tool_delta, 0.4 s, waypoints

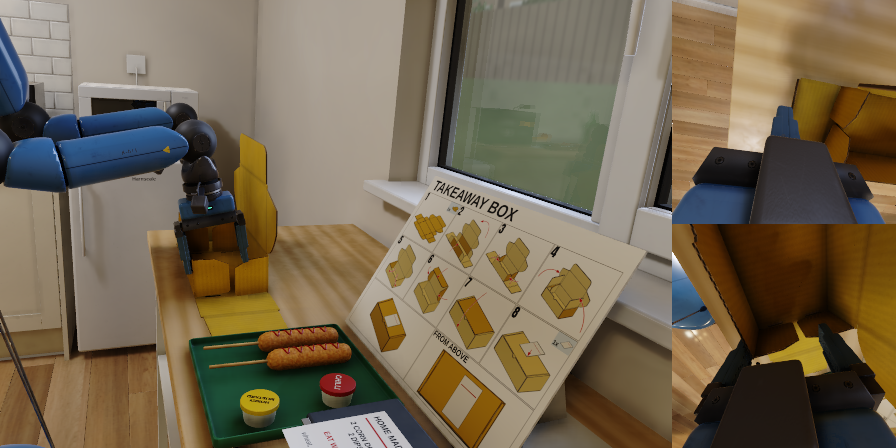R -200 343 956, 17 98 5, 93 -17 32, 94. L -295 331 1308, 27 96 12, 37 1 -93, 0. Base. Camera 417, 2 26 97, 100 -7 0

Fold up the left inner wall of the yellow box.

R500495516508501499499 L488513561499482500500 B500500500
